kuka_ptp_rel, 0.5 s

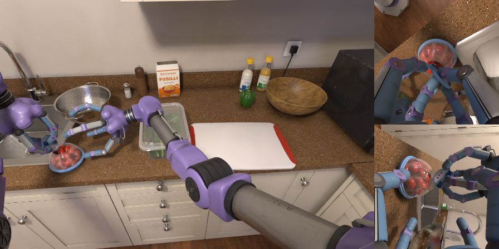R joints 52 -14 37 94 -91 -15, 748 173 108, 5 97 -23, 71 13 69, 144, tips 0 -82 179, 81 0 179, 0 81 179, -81 0 179. L joints 55 8 64 129 161 18, 730 273 119, 2 -25 -97, 6 97 -24, 0, tips 0 16 179, 35 -1 178, 0 -4 172, -33 -6 177. Camera 100 -27 625, 72 -24 -65, -32 -95 0

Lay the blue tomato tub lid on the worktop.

R: GRIP(144.1)
L: PTP_REL {A1 0.57, A2 -0.26, A3 -0.24, A4 -1.28, A5 1.17, A6 -0.91}
L: GRIP(0.2)
L: SET_index({index_x -0.9, index_y 0.6, index_z -0.3})
